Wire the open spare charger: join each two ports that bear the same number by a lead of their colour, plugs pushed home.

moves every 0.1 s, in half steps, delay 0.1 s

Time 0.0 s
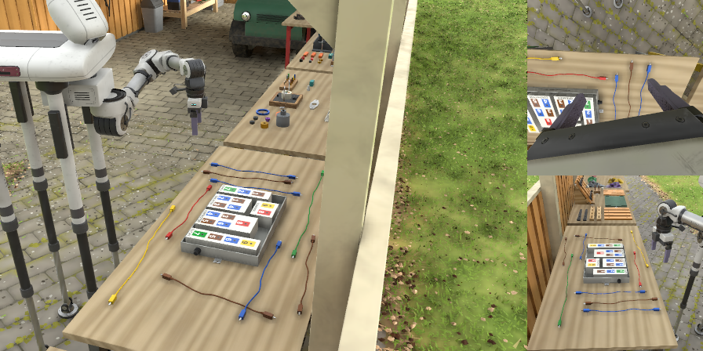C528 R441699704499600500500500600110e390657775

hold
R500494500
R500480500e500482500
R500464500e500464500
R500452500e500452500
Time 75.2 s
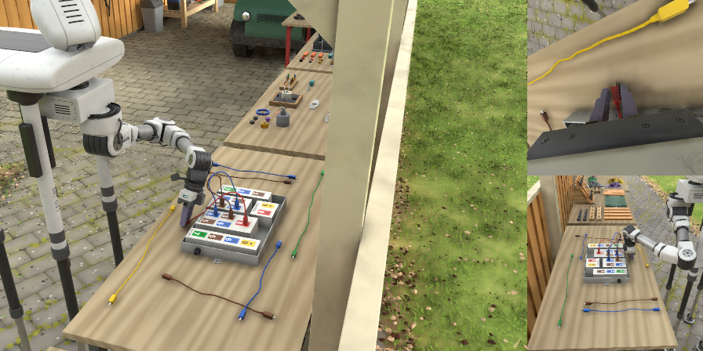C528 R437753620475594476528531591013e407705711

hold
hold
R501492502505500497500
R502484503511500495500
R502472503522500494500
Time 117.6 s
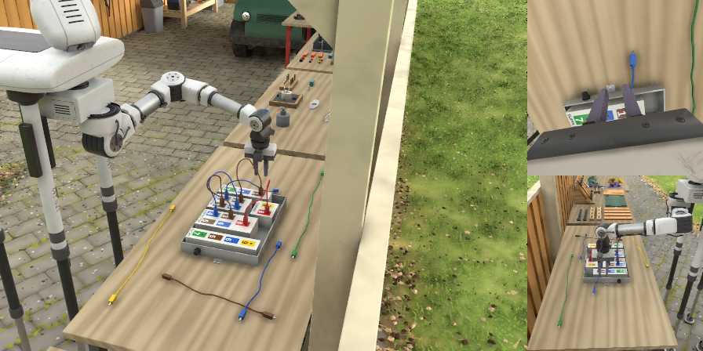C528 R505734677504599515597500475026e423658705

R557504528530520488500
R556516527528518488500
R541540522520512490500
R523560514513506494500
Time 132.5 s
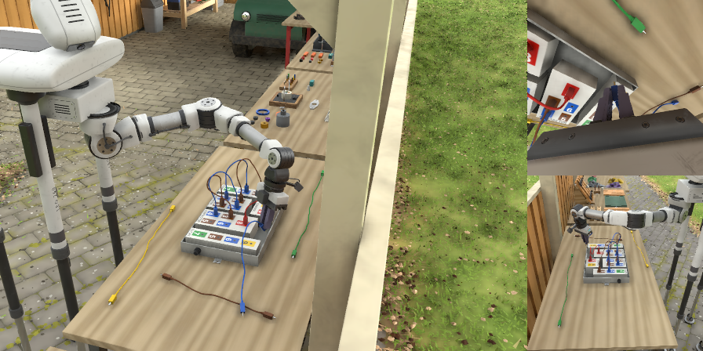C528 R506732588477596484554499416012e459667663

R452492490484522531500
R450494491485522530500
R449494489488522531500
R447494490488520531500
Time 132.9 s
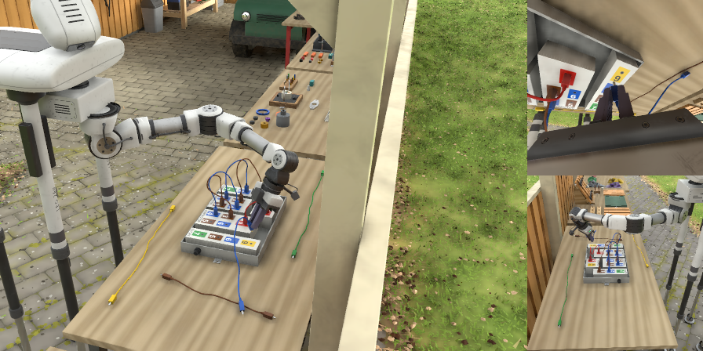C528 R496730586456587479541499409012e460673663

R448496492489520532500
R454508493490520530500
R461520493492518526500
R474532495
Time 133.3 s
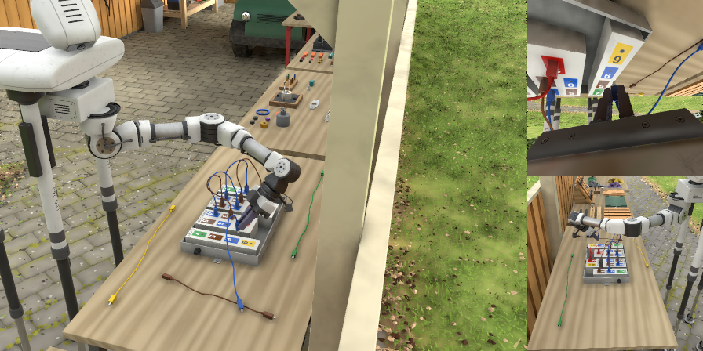C528 R486731584436574481528500404012e461679660

R490532499499504505500
R498522501
hold
hold
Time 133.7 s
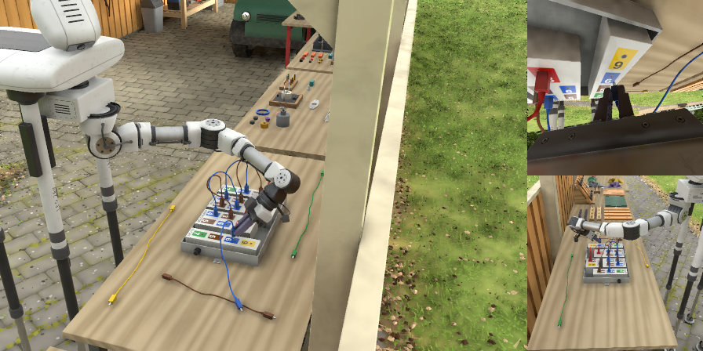C528 R484736584432571482525500403012e461684658

R500500500
hold
hold
R501506502
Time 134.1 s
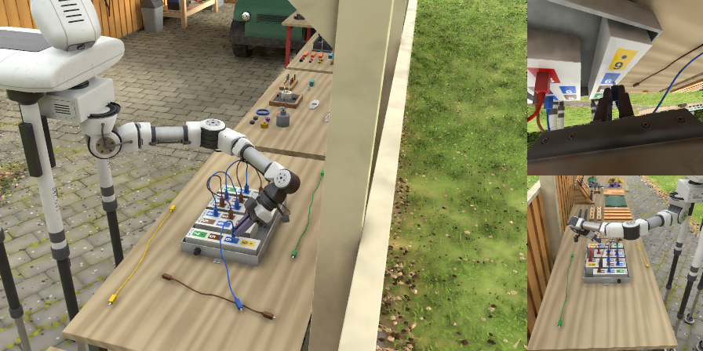C528 R484736584432571482525500403012e461684658

R505516504501500502500
R505522504
R502520503
R500516500
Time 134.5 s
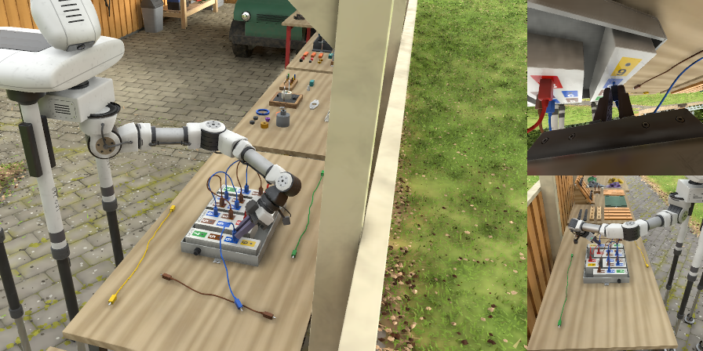C528 R484739585431570483525500403012e461685657

R500516500
R500516500
R500518500
R500518500
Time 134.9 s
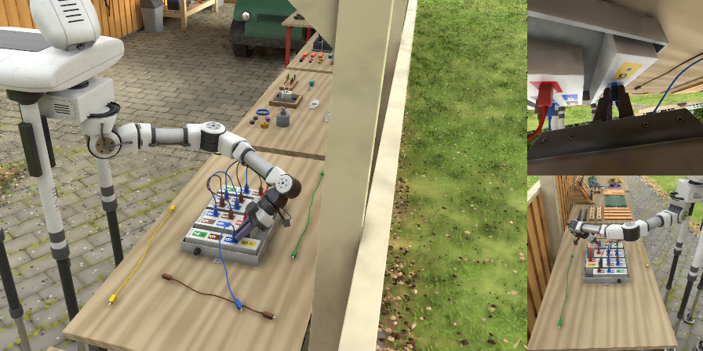C528 R485740585431570482525500403012e461686657

R500518500
R500520500
R500524500
hold
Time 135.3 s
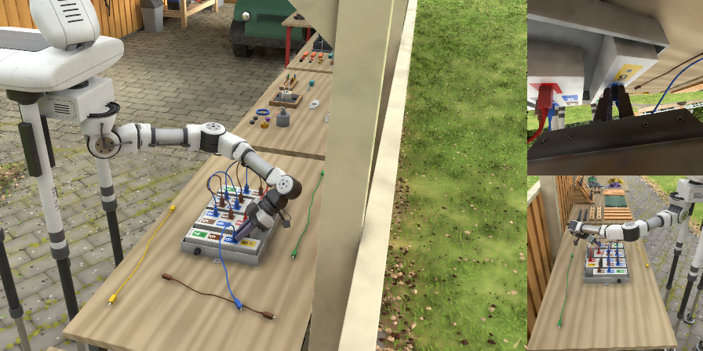C528 R485740585430569482525500403012e462687656

hold
R502504499501500497500
R500504500502500496514
hold
hold
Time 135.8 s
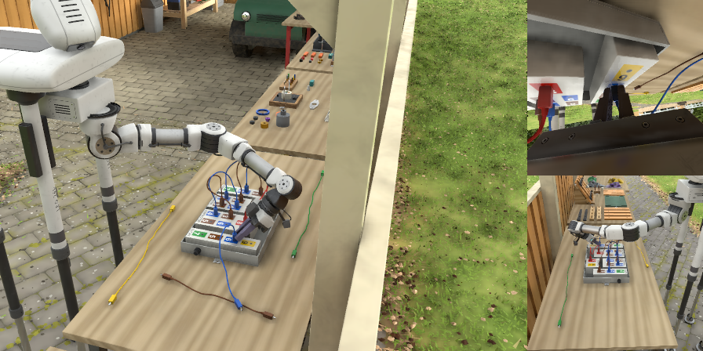C528 R485740585430569482524500403012e462687656

hold
R500500500
hold
R503498501
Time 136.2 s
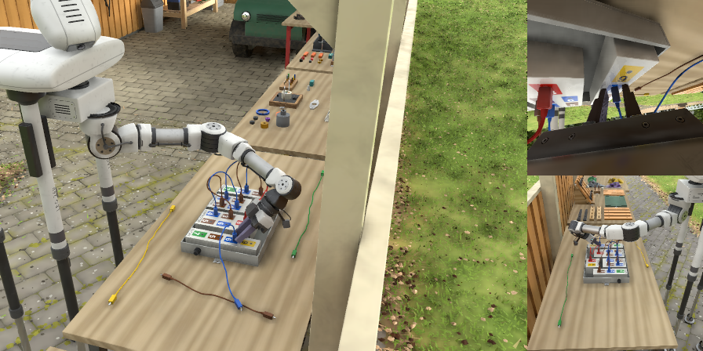C528 R484741585431570483525500403026e461687657

R511488503
R521476504501500497500
R533464501502504492500
R538462493503512486500
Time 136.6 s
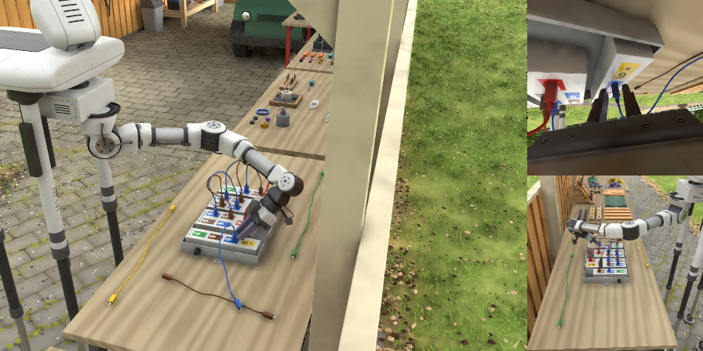C528 R487738585432571483525500403026e462685656

R528474481504520479500
R509492469504524472500
R499504463505526469500
R498506462502526468500
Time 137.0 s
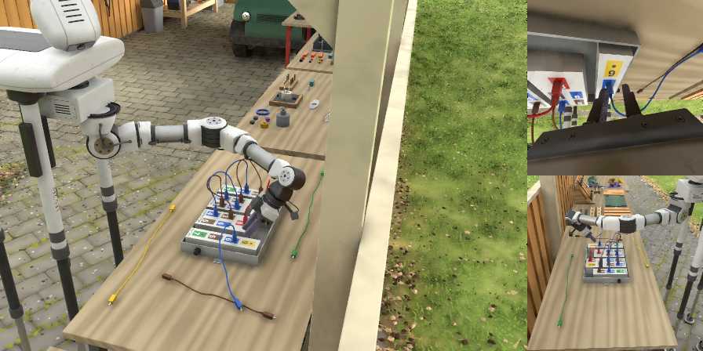C528 R492734581442582494511500401026e464678650

R499506461500526469500
R498504462499524468500
R498504459499524468500
R498502459496526467500
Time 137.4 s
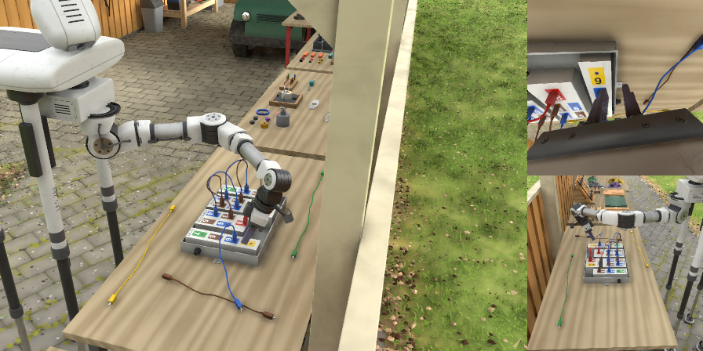C528 R491735573461592503493500400026e464673646

R500504458495526468500
R500502458493526469500
R499502456491526470500
R499500456491526470500
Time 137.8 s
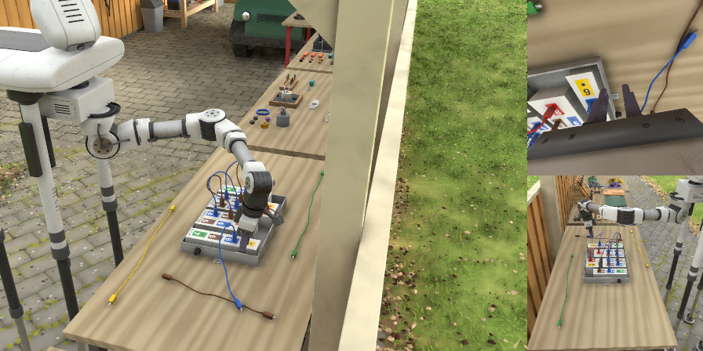C528 R491735565483598504475500403026e464669644

R499502456490526471500
R498502454488526470500
R498500454487526471500
R498498454485526472500
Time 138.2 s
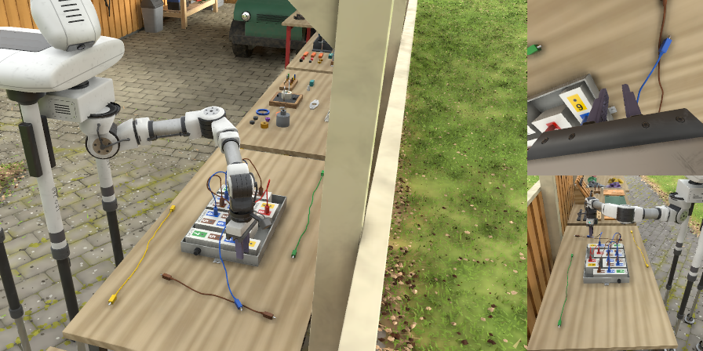C528 R491736556504600498458500409026e464666642

R498498454483526473500
R499500452483526473500
R497500453483526475500
R496500451481526476500
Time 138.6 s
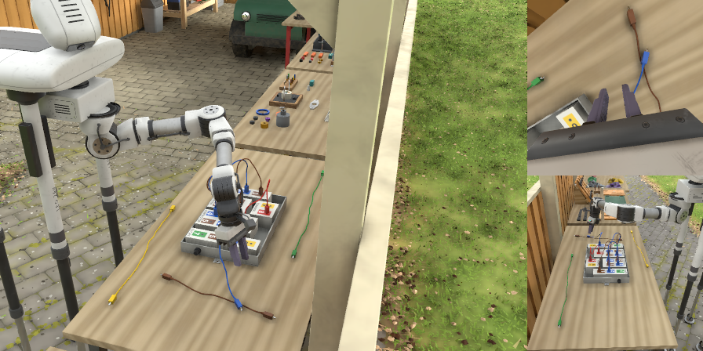C528 R491736546522596485442500418026e464665643

R495498454478524476500
R496496451478526476500
R494496452478526479500
R493498450476526480500
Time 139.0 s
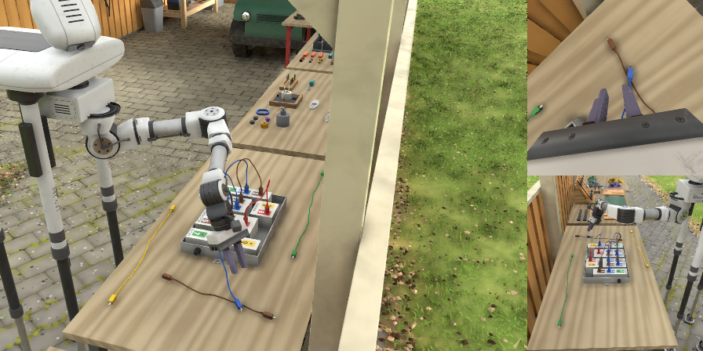C528 R490735536533588467428500430026e464667644

R493502450476526480500
R496510451477524481500
R497536457480518486500
R501560467486512492500
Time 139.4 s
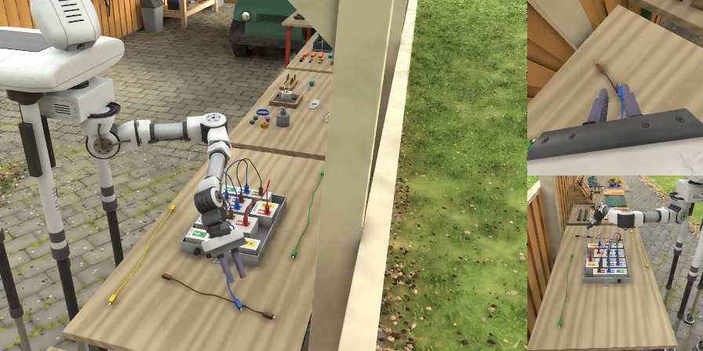C528 R489736526536577447418500443026e464674645

R504562479
R505546490499502498500
R504524495
hold
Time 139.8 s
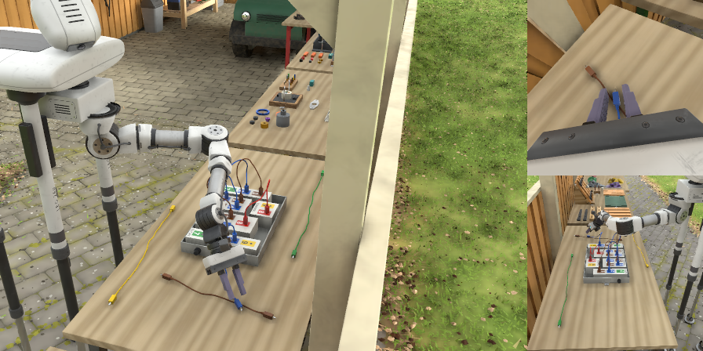C528 R489747522536574443415500447026e465684644

hold
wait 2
R500514504501502502500
R501526506504504502500
R502534508508504505500
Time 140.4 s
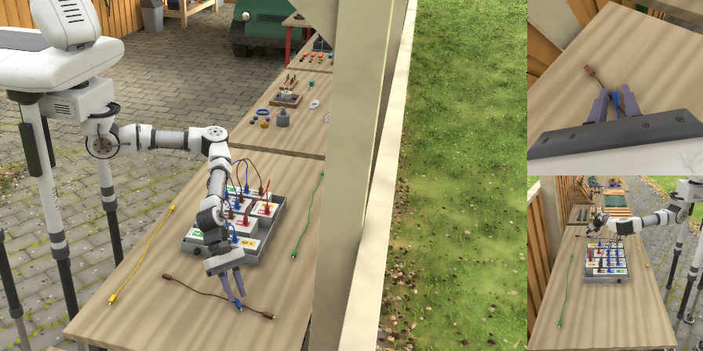C528 R489749523535574443415500447026e464685643

R501530506508504505500
R502520503
hold
hold
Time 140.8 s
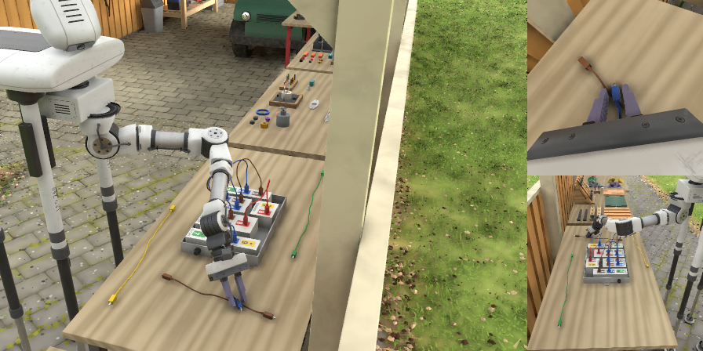C528 R490754524532577445414500449026e465686643

R498500501500500500474
hold
R500500500
hold
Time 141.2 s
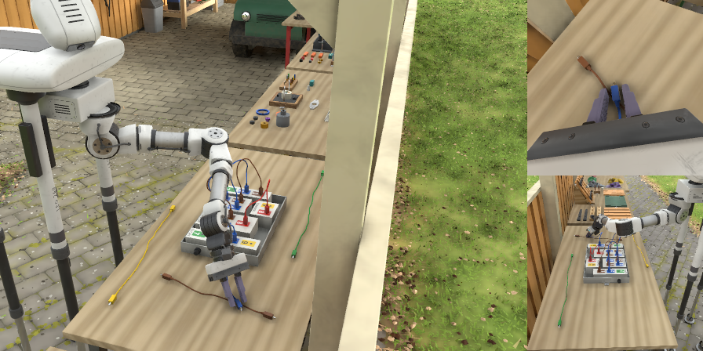C528 R490754524532577445414500449026e465686643

hold
hold
R500498500
R500484500
R499466503503502501500
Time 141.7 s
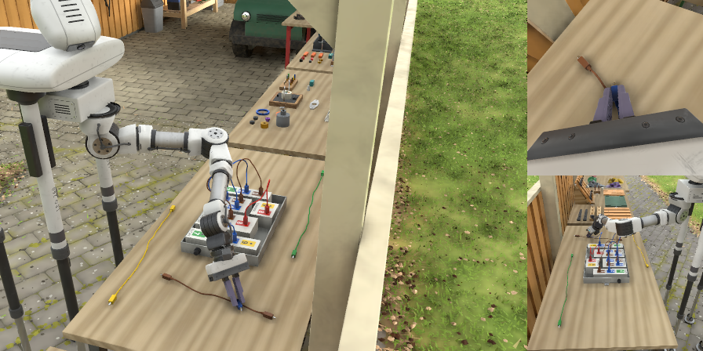C528 R490754524532577445414500449012e465686643

R494444513507510503500
R488434526511518507500
R483448538518526510500
R481472546522530510500
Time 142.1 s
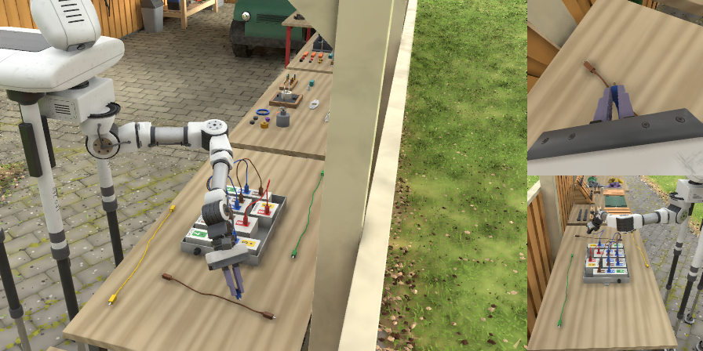C528 R489745526527580446411500455012e465677645

R481486549524532509500
R480490552526532508500
R481490554527532507500
R481490554526532505500
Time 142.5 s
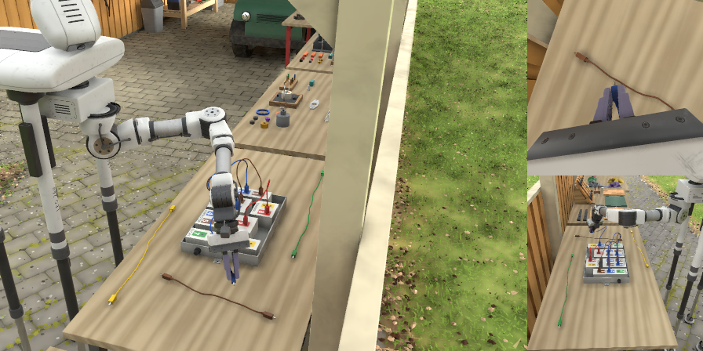C528 R485740536512589456403500475012e463669649

R483490553525532503500
R483490553527532502500
R485490552527530502500
R485490552528530499500
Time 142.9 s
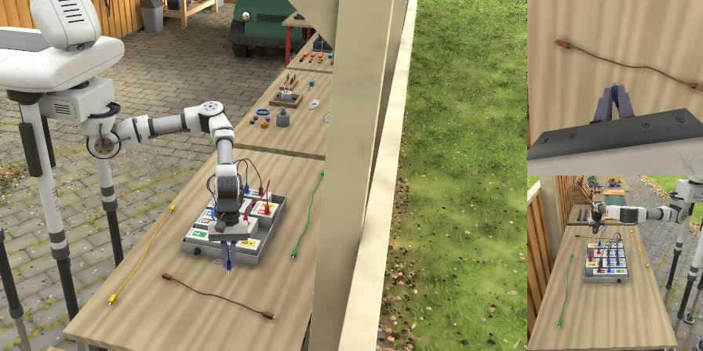C528 R481738547501596471400500497012e463664650

R486492553527530498500
R486492553527532495500
R488490554527532495500
R488490554526530493500
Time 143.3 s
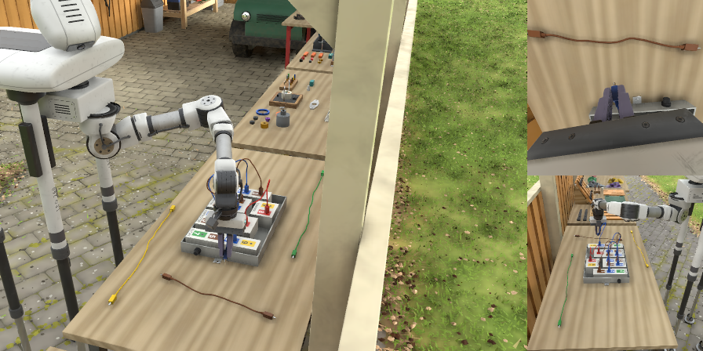C528 R478736558498599489402500518012e462659650

R488492554526530493500
R489492556525530492500
R491490555526530489500
R493490558525530487500e490476511
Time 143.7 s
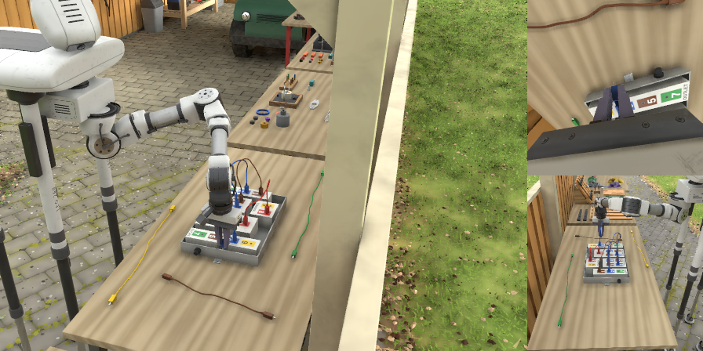C528 R476734568503600507408500539012e460653650

R496492559524530485500e494494518
R497492560524530485500e496510528
R497492560523530484500e495512531
R497492560523530484500e490494530
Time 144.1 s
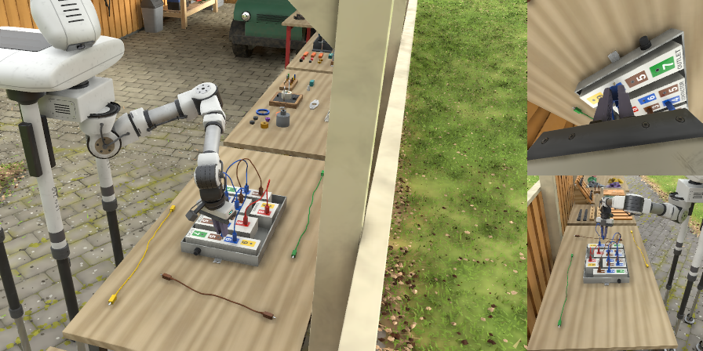C528 R475732580516596522419500558012e458650653

R501492563520530483500e485486533
R501492563519530481500e486498542
R501492563518530480500e483498545
R502494562517530478500
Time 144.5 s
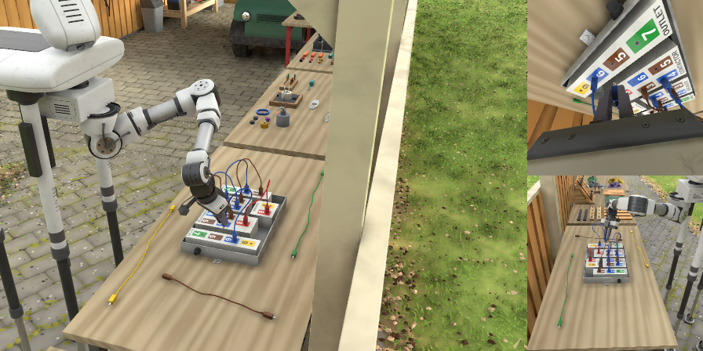C528 R474731593532590530433500574012e456650661

R503504559515528479500
R502516550513524483500e486506534
R500530531510514489500e502536527
R500534512504506495500e510546513
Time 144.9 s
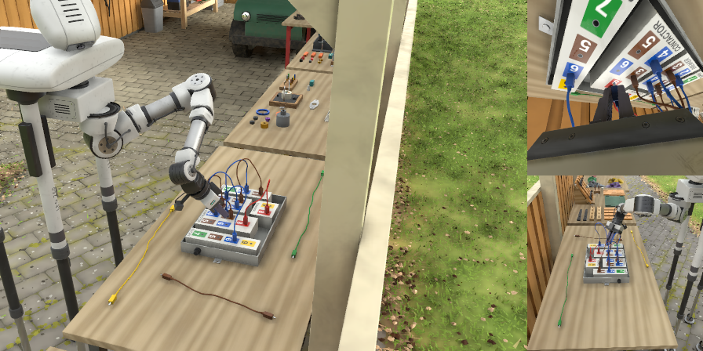C528 R475731604551581530449500586012e452648669

R498524501
hold
R500500500
hold
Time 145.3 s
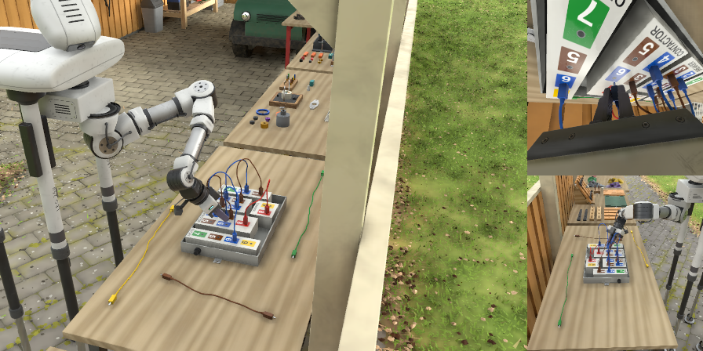C528 R474736606553579530451499587012e453654670

hold
hold
R500502500
R501512502498500501500
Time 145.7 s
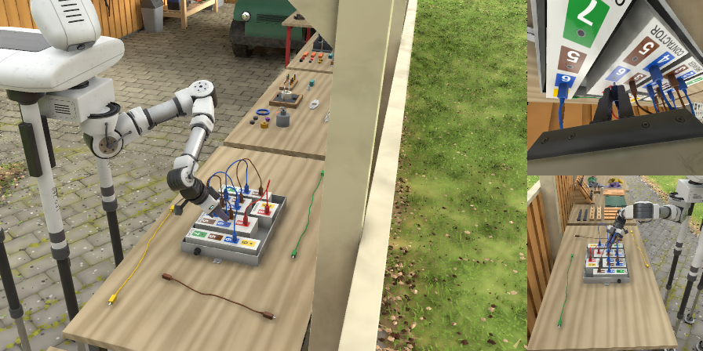C528 R475736606553579530451499587012e453654670

R500522504
R500522504498500501500
R498518501
R502518499
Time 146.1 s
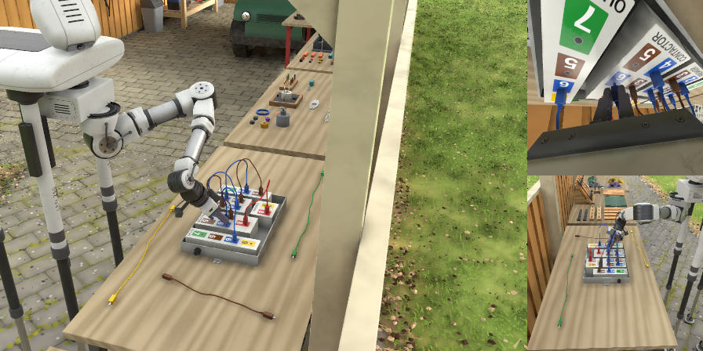C528 R474739606553580530451500587012e453655670

R502516499
R502516499
R503520501
hold
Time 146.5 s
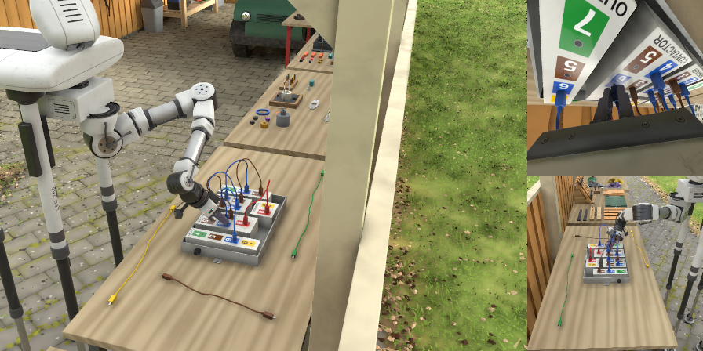C528 R474740606554579530451500587012e454656670

R503520501
R503520501
hold
hold
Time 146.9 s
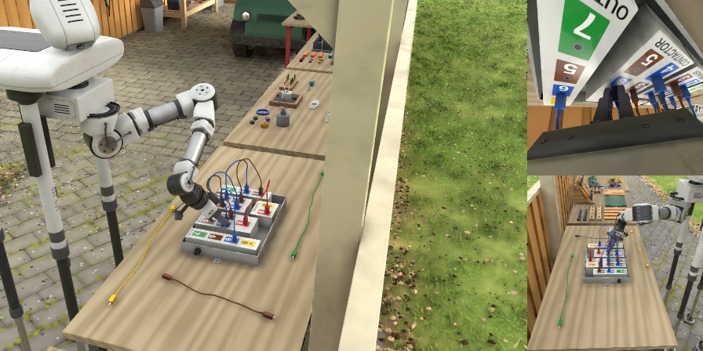C528 R474741606554579530451500587012e454657670

hold
R502502499499500503500
R503502501498500504514
hold
hold
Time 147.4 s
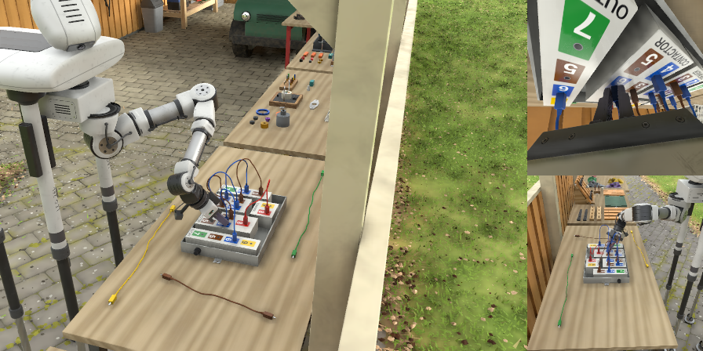C528 R474741606553579530451500587012e454657670

hold
hold
hold
R499498498
R491488494
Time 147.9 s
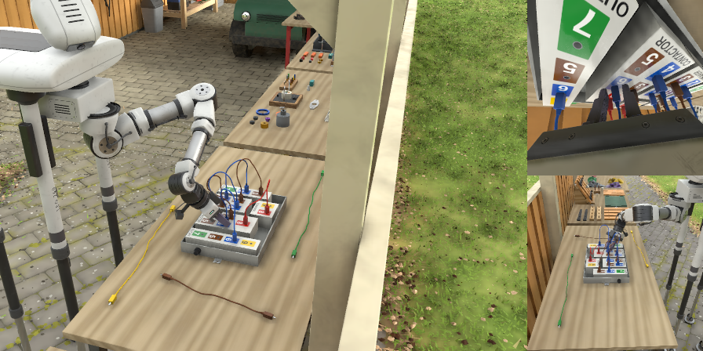C528 R475741606553580529451500587026e454657670

R482474490
R468460482497504507500
R460454477494510513500
R465470477489516521500
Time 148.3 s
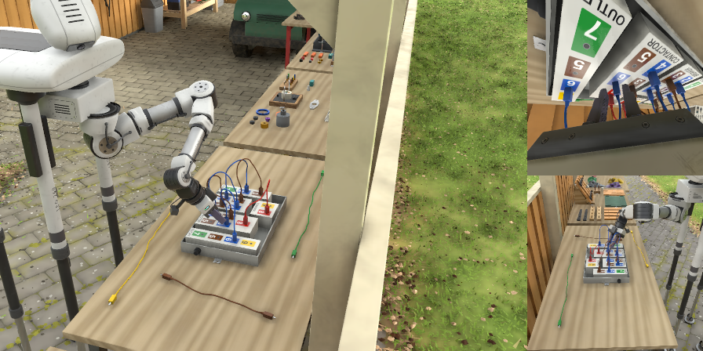C528 R470735604551582527453500588026e453654670

R475490482488520526500
R482504485488522531500
R482506485488522531500
R480506486489522532500e484528535
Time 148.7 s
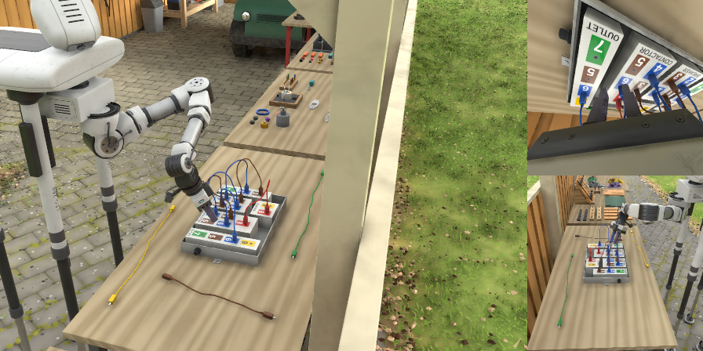C528 R465733600538591514465500594026e449653677

R479504485491522531500e490532530
R481504484492522533500
R479506480492522533500
R478506479495522534500
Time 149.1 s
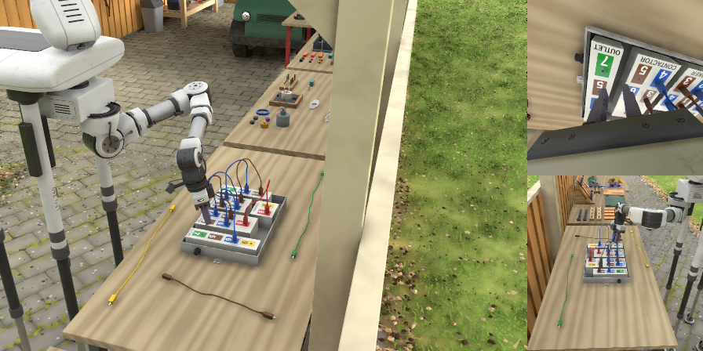C528 R461734597518598503480500598026e447659683

R478506476496522533500
R478506471497522534500
R477506470497522534500
R477506467499522533500
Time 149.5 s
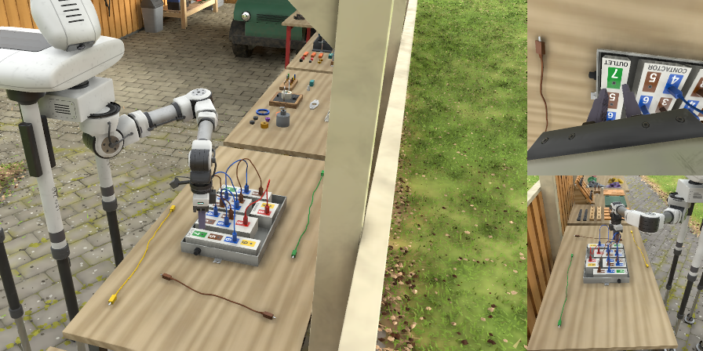C528 R456735592495600500496500600026e449665681

R477506462502520534500
R475506459504520533500
R473506456504520533500
R473506451505520535500
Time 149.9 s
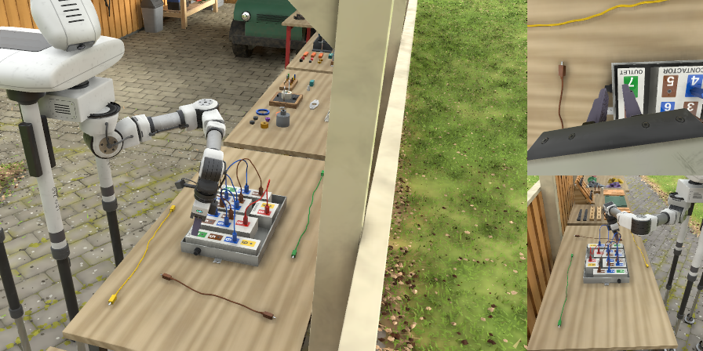C528 R452736584472596503510500599026e455671672

R472504447506518536500
R470502443507518535500
R467502438507518535500
R466500432509516534500
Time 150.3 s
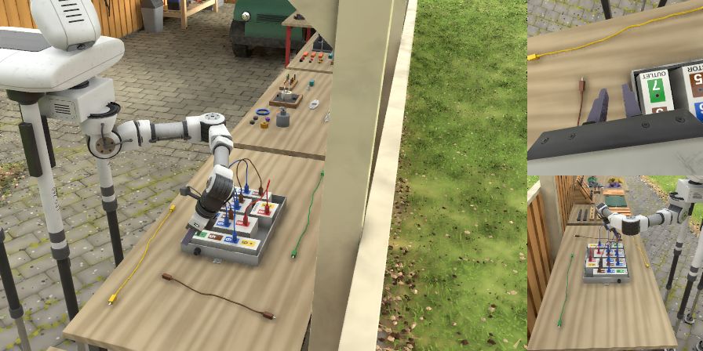C528 R446736573450586512523500597026e462678657

R465500430509514534500
R464502429511514533500
R463510431511514533500e503522393
R465532446509512527500e498514405
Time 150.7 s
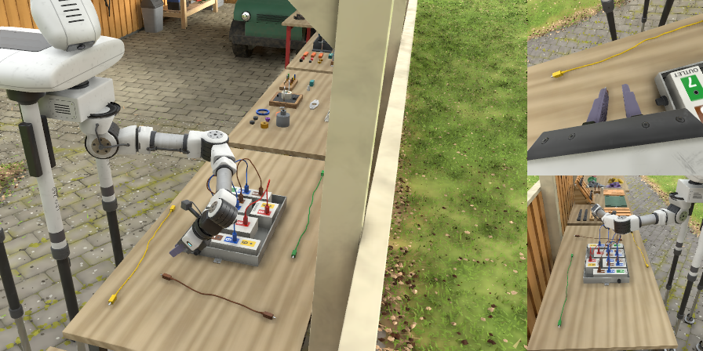C528 R439736559433570524533500594026e465685636

R471554468508508516500e494522440
R479558489e494530475
R488546500e497522495
R497524502e499512498
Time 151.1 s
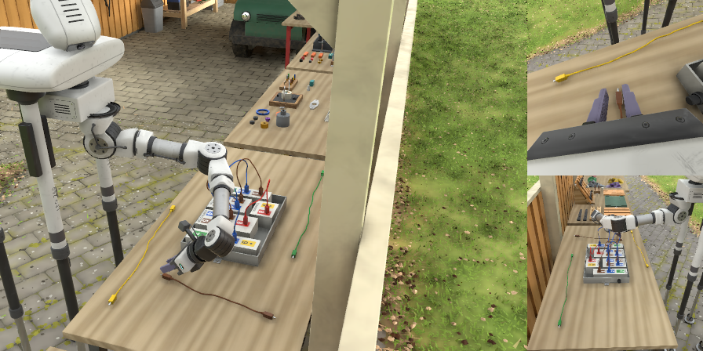C528 R434746553427561530538500592026e464690622

hold
hold
R500500500
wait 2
R499512503500504500500
R499524503498508501500
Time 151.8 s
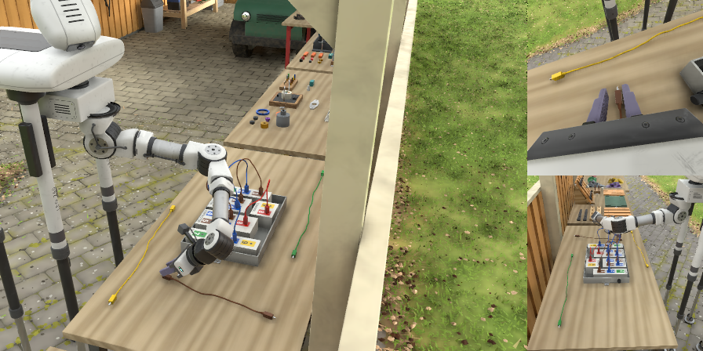C528 R433748553427562530538500593026e464691622

R498532504498510501500
R498530501500510500500
R498520501
hold
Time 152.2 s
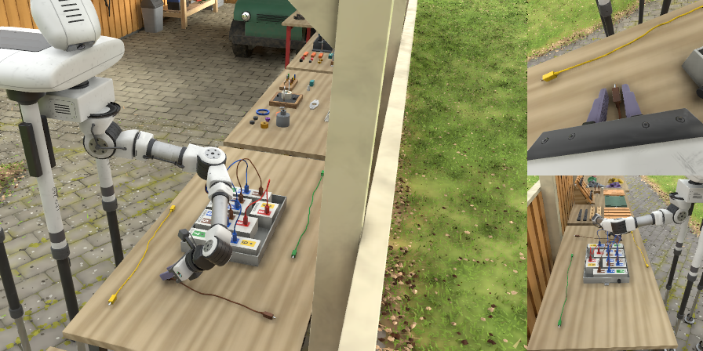C528 R433753554429562534543501590026e463694620

hold
R501500502500500500474
hold
R500500500
hold
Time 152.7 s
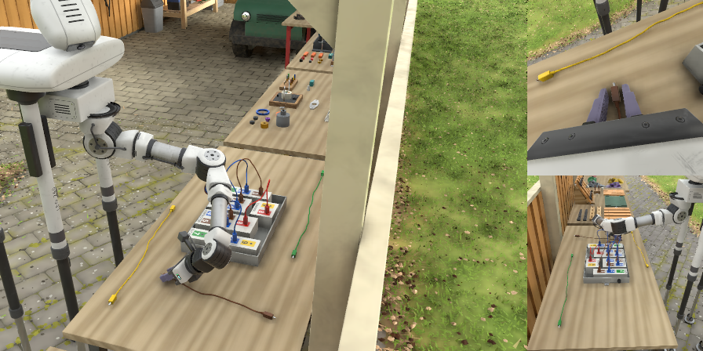C528 R433754554429562535544500590026e463694620

hold
hold
R500498500
R500486500
R498468501
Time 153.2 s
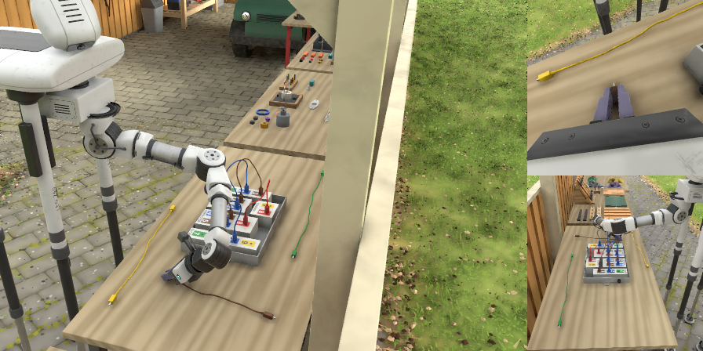C528 R433754554429562535544500590012e463694620

R497446507496496493500
R494432513493490485500
R491444520488484477500
R488466523488482472500e506446571
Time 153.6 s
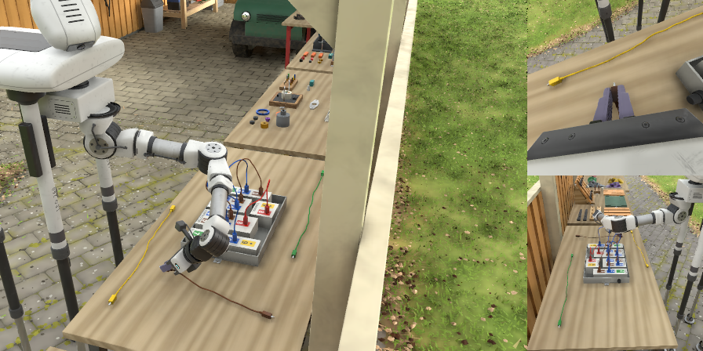C528 R432745555432566531542500591012e465688625

R490480525488480470500
R492482526490478469500
R492484526490478469500
R495484526491480470500
